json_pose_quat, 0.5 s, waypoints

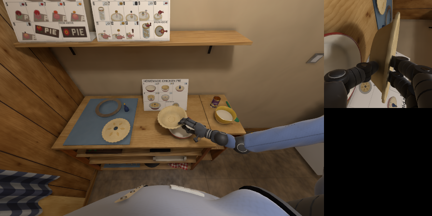R 569 -150 162, 58 74 -32, 20 26 95, 4, tips 0 -10 176, 15 18 178, -15 15 179. Base. Head 0 49. Camera 134 -9 837, 66 0 -75, 0 -100 -1
{"arm": {"position": [0.569, -0.150, 0.162], "rotation": [0.191, 0.264, 0.769, 0.550], "gripper": 0.004, "thumb": [0.000, -0.010, 0.176], "index": [0.015, 0.018, 0.178], "middle": [-0.015, 0.015, 0.179]}, "base": [0.000, 0.000, 0.000], "head": [0.000, 0.848]}

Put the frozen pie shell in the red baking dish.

{"arm": {"position": [0.574, -0.256, 0.170], "rotation": [0.190, 0.263, 0.769, 0.551], "gripper": 0.000, "thumb": [0.000, -0.007, 0.175], "index": [0.015, 0.012, 0.176], "middle": [-0.015, 0.009, 0.176]}, "head": [0.001, 0.847]}
